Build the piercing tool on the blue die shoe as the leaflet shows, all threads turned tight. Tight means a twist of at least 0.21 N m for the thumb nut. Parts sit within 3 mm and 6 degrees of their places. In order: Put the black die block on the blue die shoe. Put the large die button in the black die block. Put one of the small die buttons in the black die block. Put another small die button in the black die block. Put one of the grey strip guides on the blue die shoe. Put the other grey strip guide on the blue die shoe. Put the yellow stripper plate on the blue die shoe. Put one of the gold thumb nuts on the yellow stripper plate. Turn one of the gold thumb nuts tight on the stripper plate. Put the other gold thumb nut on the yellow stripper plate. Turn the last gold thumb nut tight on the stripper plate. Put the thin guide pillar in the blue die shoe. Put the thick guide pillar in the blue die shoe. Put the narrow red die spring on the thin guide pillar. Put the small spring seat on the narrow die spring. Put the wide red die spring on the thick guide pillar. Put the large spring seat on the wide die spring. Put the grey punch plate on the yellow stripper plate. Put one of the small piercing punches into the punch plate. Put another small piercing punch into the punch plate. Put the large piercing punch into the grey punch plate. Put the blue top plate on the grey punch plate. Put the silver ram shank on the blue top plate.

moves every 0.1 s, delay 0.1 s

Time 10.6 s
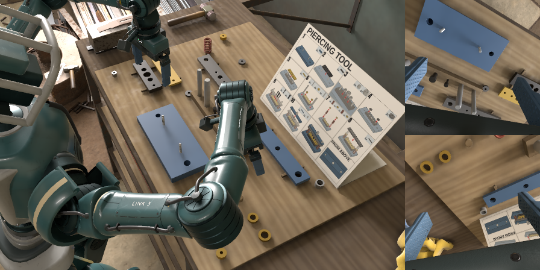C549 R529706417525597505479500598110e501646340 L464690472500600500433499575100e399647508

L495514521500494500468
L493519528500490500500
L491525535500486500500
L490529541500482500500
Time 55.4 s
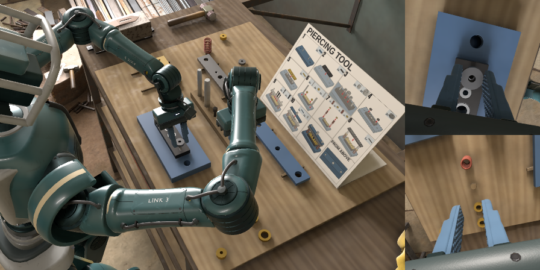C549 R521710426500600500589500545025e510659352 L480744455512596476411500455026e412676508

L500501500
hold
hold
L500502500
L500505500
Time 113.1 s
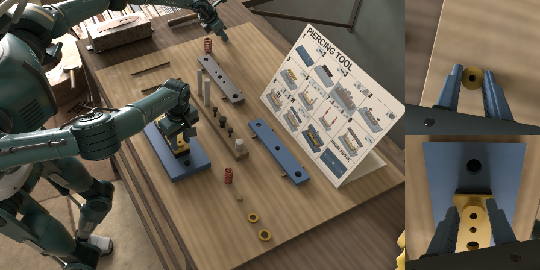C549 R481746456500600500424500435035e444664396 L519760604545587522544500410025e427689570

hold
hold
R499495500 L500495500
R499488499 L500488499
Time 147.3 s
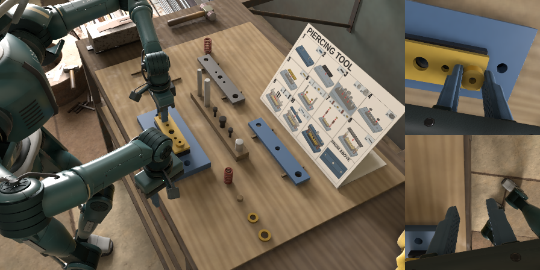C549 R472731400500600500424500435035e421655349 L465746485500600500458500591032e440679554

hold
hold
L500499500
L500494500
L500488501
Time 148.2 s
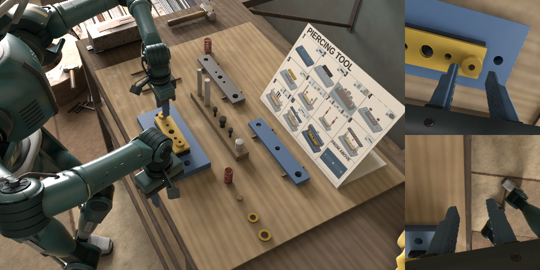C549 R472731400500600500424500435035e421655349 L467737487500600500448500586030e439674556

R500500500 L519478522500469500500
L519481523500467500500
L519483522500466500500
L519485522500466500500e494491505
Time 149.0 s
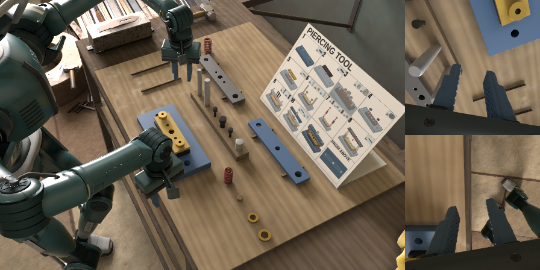C549 R472731400500600500424500435035e421655349 L484722506499600500400499502030e433668562

L519489522500473500500
L518493521501477499500
L515500517501482499500
L511506512500488500500
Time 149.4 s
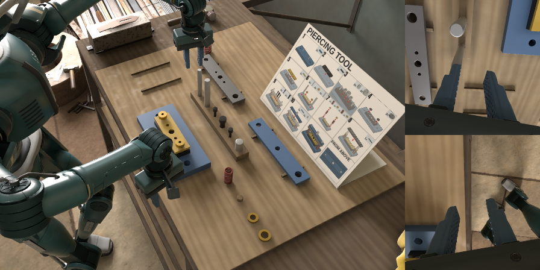C549 R472731400500600500424500435035e421655349 L492718515500600500407500463030e433668561

L506508507500494500500
L502506502
hold
hold
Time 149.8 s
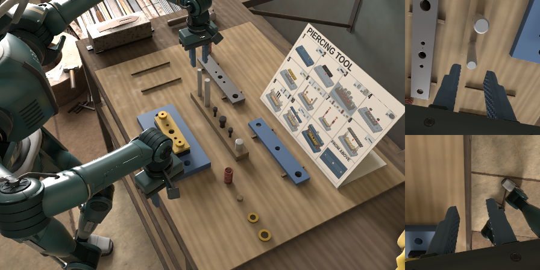C549 R472731400500600500424500435035e421655349 L494720518500600500411500455030e434669561

hold
L500505500
L500512500
L500519501501500500500
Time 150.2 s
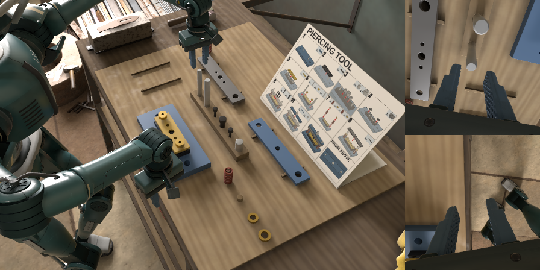C549 R472731400500600500424500435035e421655349 L494724518500600500410500455030e434670562

L501523501
L501525501
L500525500e501505500
L500521500e502504499
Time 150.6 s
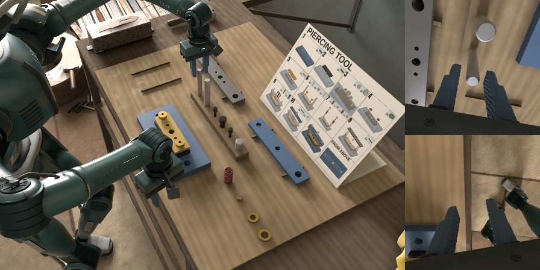C549 R472731400500600500424500435035e421655349 L495734518500600501410500455030e434673562

L500516500
L500511500
L500506500
hold
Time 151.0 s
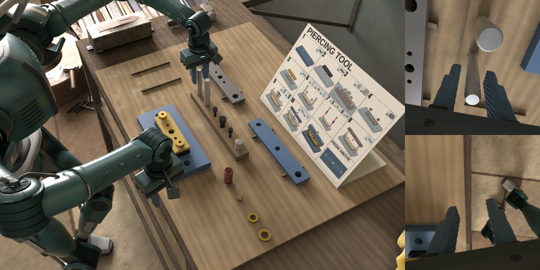C549 R472731400500600500424500435035e421654349 L495739518500600501410500456030e435675562

L500501500
L500500500500500500470
hold
hold
hold
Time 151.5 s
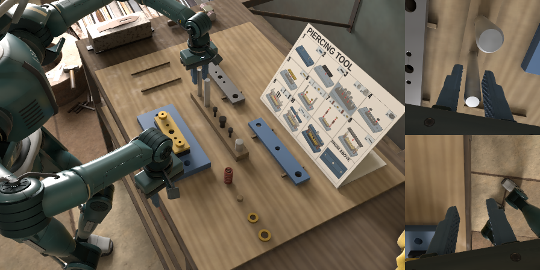C549 R472731400500600500424500435035e421654349 L495739518500600501410500456017e435675562

hold
hold
L500499500
L500494500
L500487500
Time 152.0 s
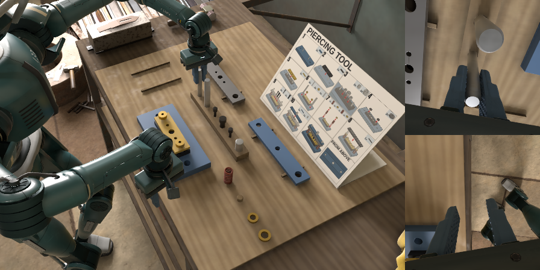C549 R472731400500600500424500435035e421654349 L494739518500600501410500456015e435675562

L500477500
L498469499500501500500
L492464494500505500500
L483463488500509500500
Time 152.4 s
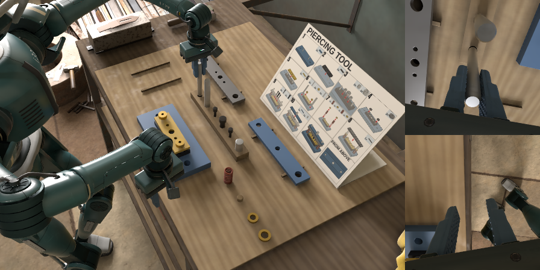C549 R472731400500600500424500435035e421654349 L494728518500600501410500457015e433670562

L472470481500513500500
L464480475500515501500
L460490472500516501500
L459498471500516500500e495496504
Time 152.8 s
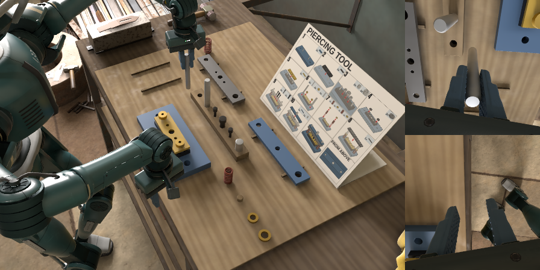C549 R472731400500600500424500435035e421654349 L481716509500600501403500476015e431667564

L460507472499515500500e498497501
L463513475499514501500
L473519481500511501500
L482523487500508501500
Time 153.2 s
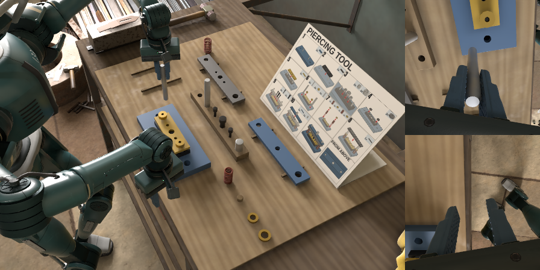C549 R472731400500600500424500435035e421654349 L463721497500600500400500500015e431667564

L490523493500506501500
L496518497500504500500
L498511499
L499506499
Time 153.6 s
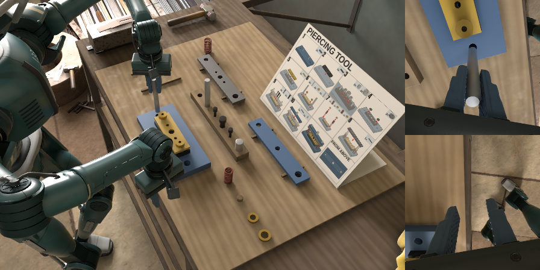C549 R472731400500600500424500435035e421654349 L460729495500600501400500506015e432670564

L500502500
hold
hold
L501501500
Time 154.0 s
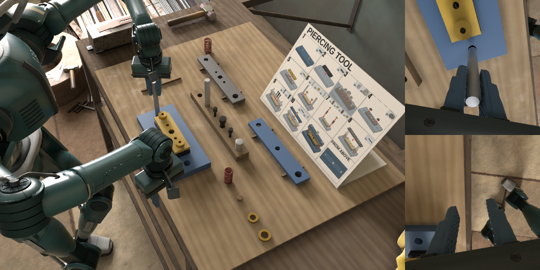C549 R472731400500600500424500435035e421654349 L460730495500600500400500506015e432670564

L501503500
hold
L500501500
L500501500
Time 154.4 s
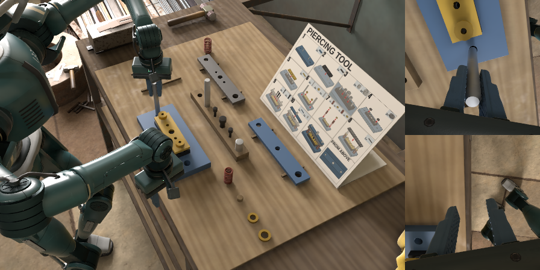C549 R472731400500600500424500435035e421654349 L460732495500600500400500506015e432671564

L500502500
L500503500
L500503499
hold
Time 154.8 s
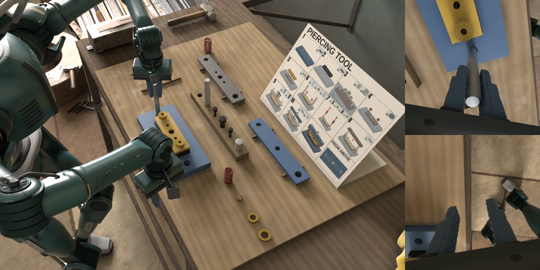C549 R472731400500600500424500435035e421654349 L460733495500600500400500506015e432672564

L500500500
hold
hold
L500502500
L500505500
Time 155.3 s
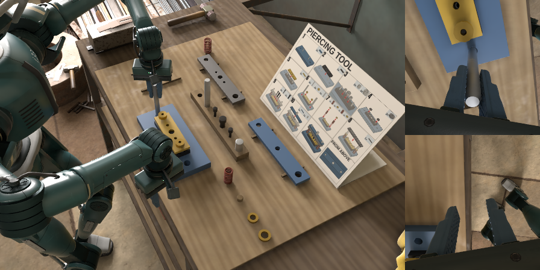C549 R472731400500600500424500435035e421654349 L460733495500600500400500506015e432672564

L500509500
L500510500
L500507500
L500504500500500500510
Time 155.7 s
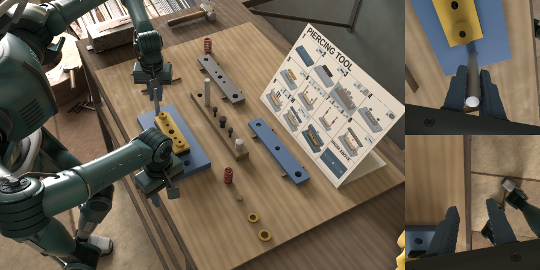C549 R472731400500600500424500435035e421654349 L460737495500600500400500506017e433673564

L500501500500500500508
hold
hold
L500499500
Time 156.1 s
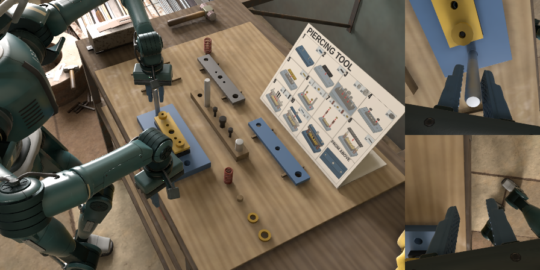C549 R472731400500600500424500435035e421654349 L460737495500600500400500506023e433674564

L500492500
L500483500
L500474500e497486500
L500466500500499500511e497482498
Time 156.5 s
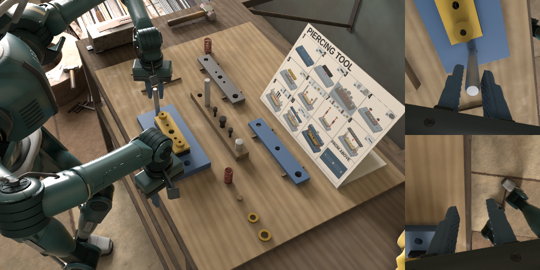C549 R472731400500600500424500435035e421654349 L460728495500600500400500506023e432670564

L504457501500494500500
L511452503500488500500
L524458507500483501500
L537468510500479501500
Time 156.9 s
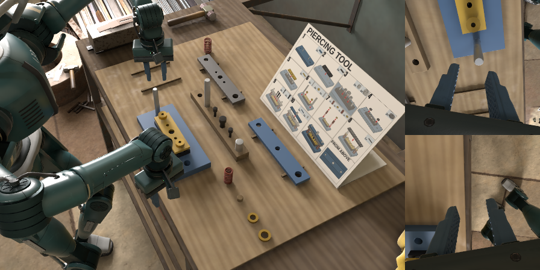C549 R472731400500600500424500435035e421654349 L468710497499600500401499485034e431663562

L547481513500476500500
L551493515500475500500e510495485
L551504515500476500500
L548512514500478499500
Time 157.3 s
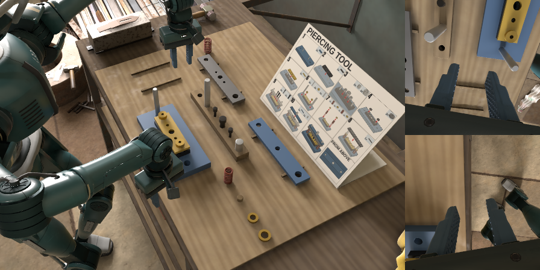C549 R472731400500600500424500435035e421655349 L490707503499600500413499450034e436661555

L538520511500482499500
L526525508500486499500
L515525505501491499500
L508522502501495499500
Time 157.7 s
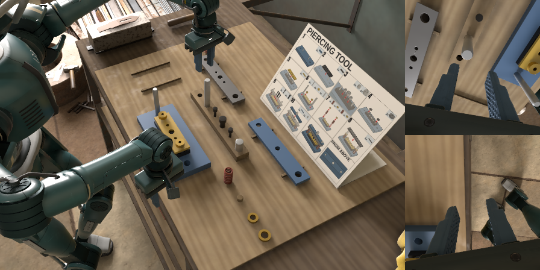C549 R472731400500600500424500435035e421655349 L500716506499600500424499436034e440665551

L503515501500497499500
L501508500
L500503500
hold
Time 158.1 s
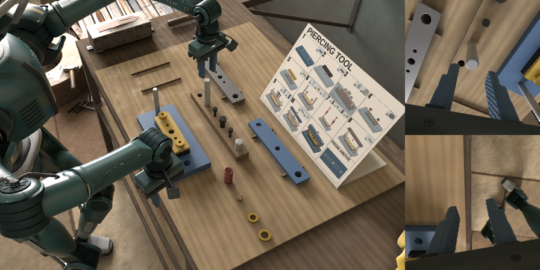C549 R472731400500600500424500435035e421655349 L501720506500600500425500434034e441667551

hold
hold
L500506500
L500512500
L500519500501500500500
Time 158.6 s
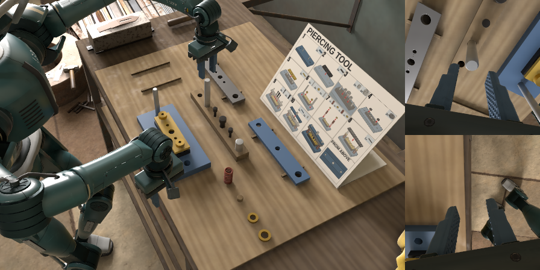C549 R472731400500600500424500435035e421655349 L501722506500600499425500434034e441668551

L501523501
L501525500
L500525500
L500522501
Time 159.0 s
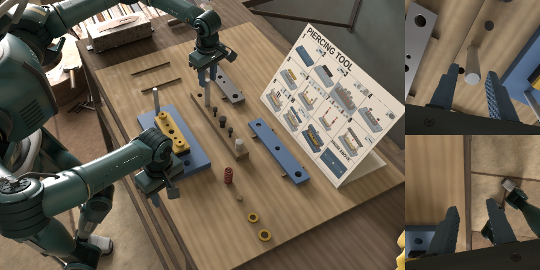C549 R472731400500600500424500435035e421655349 L501732506500600500425500434034e442673551

L500517501
L500511500
L500506499
hold
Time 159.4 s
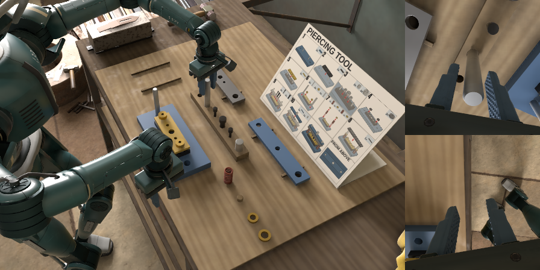C549 R472731400500600500424500435035e421655349 L501739506500600500425500434034e442675551

L500500500
L500500500500500500466
hold
hold
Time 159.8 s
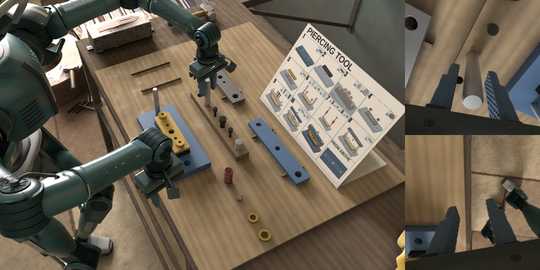C549 R472731400500600500424500435035e421655349 L501739506500600500425500434025e442675551

hold
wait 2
L500499500
L500493500
L500485500
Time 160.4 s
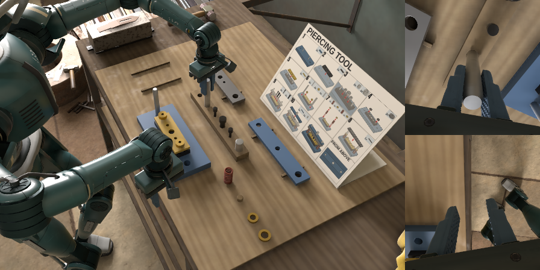C549 R472731400500600500424500435035e421655349 L501739506500600500425500434019e442675551

L500475500500501500500e499487499
L499468498500502500500e498482498
L497462490500504500500
L494459480500507500500
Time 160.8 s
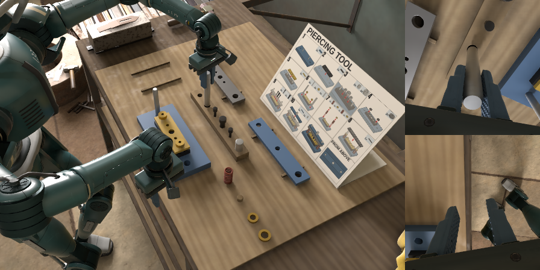C549 R472731400500600500424500435035e421655349 L500726504500600500423500436019e441668550

L491464467500509500500
L488473457500511500500
L487483450500512500500
L487490448500513500500
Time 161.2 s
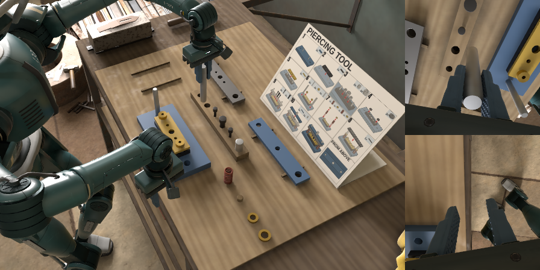C549 R472731400500600500424500435035e421654349 L496714489500600500415500447019e445663541

L487495448500513500500
L486498448499513500500
L486500447499512500500
L486503448500511500500
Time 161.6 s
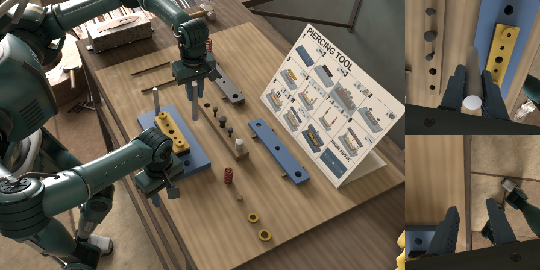C549 R472731400500600500424500435035e421654349 L490712466500600500406500465019e449662526

L487511452500510500500
L489518459500508500500e504506470
L494525475500505500500e503510482
L498529490e503512493
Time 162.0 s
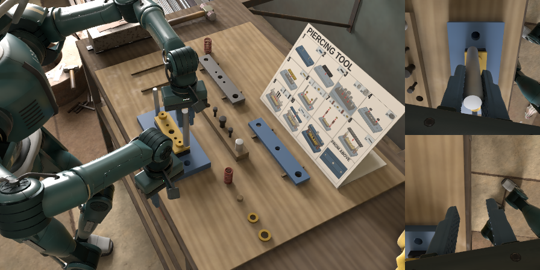C549 R472731400500600500424500435035e421654349 L485719447500600501402500479019e451665513

L500527499500501500500
L500519500
L500511500
L500505501
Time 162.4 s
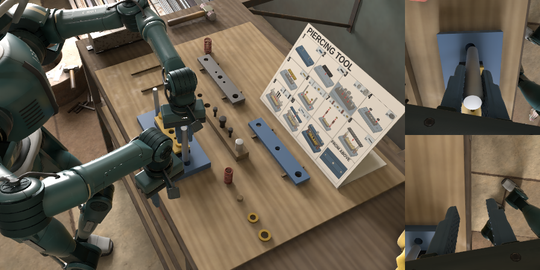C549 R472731400500600500424500435035e421654349 L484729446500600501402500480019e452669512

hold
hold
hold
L501501500
L502504500
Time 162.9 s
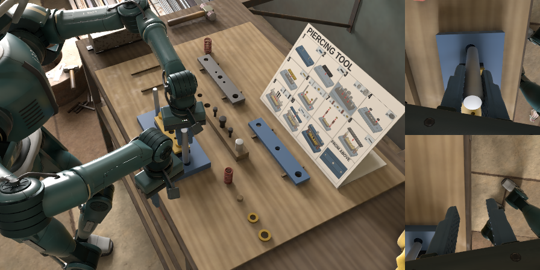C549 R472731400500600500424500435035e421654349 L484730446500600501402500480019e452670513

L502503500
L501501500500500499500
L500500500
L500501500
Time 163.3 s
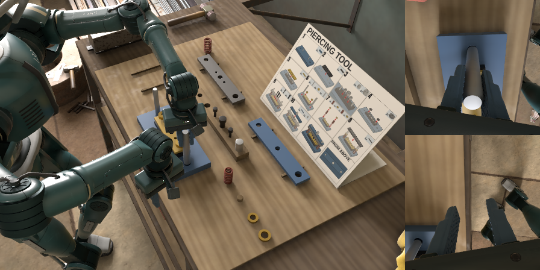C549 R472731400500600500424500435035e421654349 L485732446500600500402500480019e452670512

L500502500
L500503500
hold
hold
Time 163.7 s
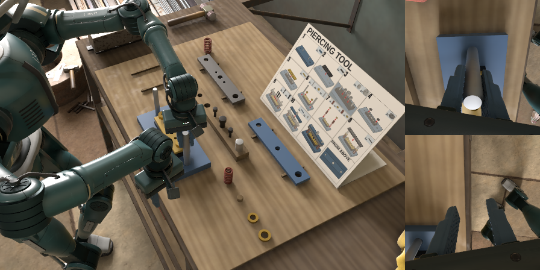C549 R472731400500600500424500435035e421654349 L485733446500600501402500480019e452671512

hold
L500502500
L500505500
L500509500
L500509500
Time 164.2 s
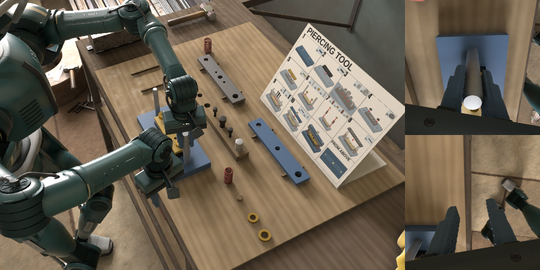C549 R472731400500600500424500435035e421654349 L485736446500600501402500480019e452672512

L500506500
L500503500500500500510
L500501499500500500507
hold
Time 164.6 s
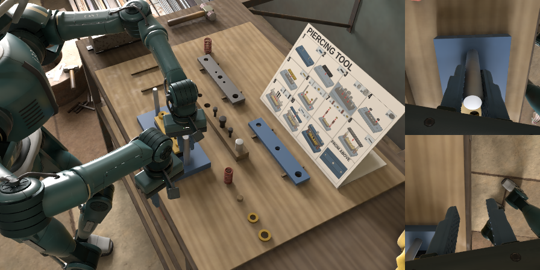C549 R472731400500600500424500435035e421654349 L485738446500600501402500480030e452673512

hold
hold
hold
L500499501
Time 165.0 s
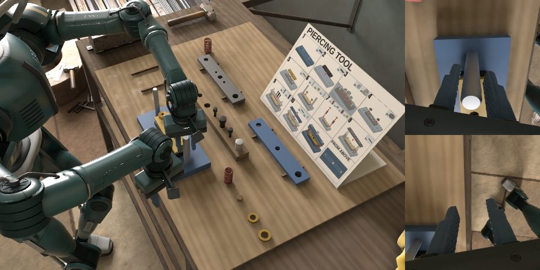C549 R472731400500600500424500435035e421654349 L485738446500600501402500480026e452673512

L500492501
L499482500
L499472499
L499465500500500500517
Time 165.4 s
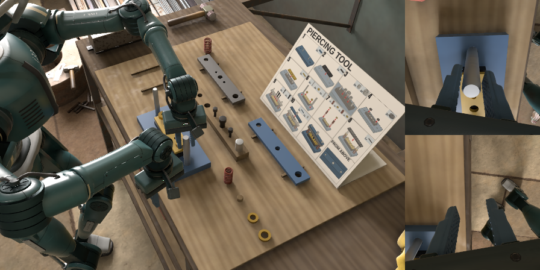C549 R472731400500600500424500435035e421654349 L485730446500600501402500480026e452670513

L500456504500499500500
L501453512500497501500
L503463530500494501500
L506478547500491500500
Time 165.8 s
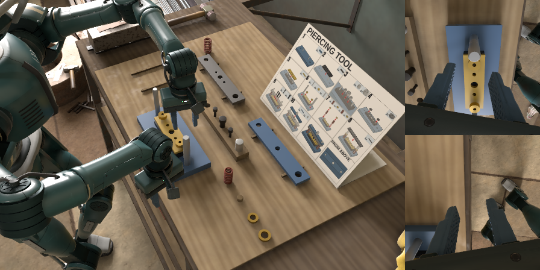C549 R472731400500600500424500435035e421654349 L486712452500600501403500475043e450661518

L507489556499489500500
L507496557500488500500
L506499557501487500500e486498542
L506500557500487501500e484499540
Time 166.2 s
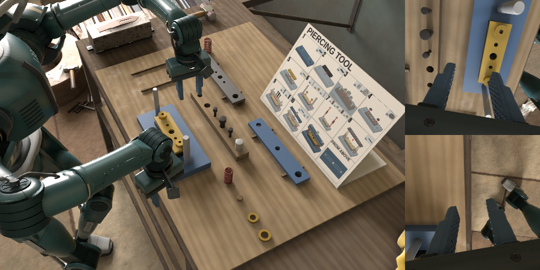C549 R472731400500600500424500435035e421654349 L489709480500600500410500456043e445660538

L507500558500486501500
L507501559500484500500
L506501558500484500500
L506500557501484500500
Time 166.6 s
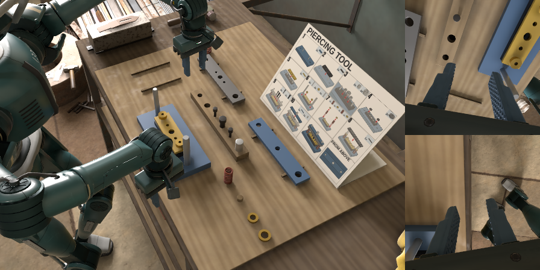C549 R472731400500600500424500435035e421654349 L492709503500600499421500438043e437662554

L507500557501483500500
L507500557500483500500
L507500558500483500500
L506500558500483500500e487501515
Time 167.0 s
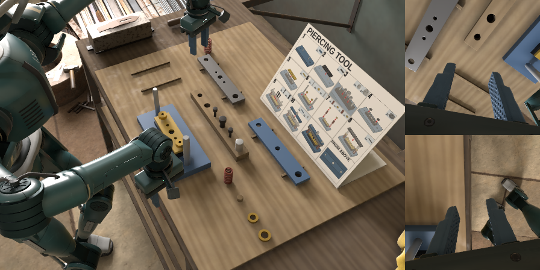C549 R472731400500600500424500435035e421654349 L496709528500600500440500420043e430665564

L506501557500484500500
L506503557501484500500
L506508557501484500500
L506511556500485500500
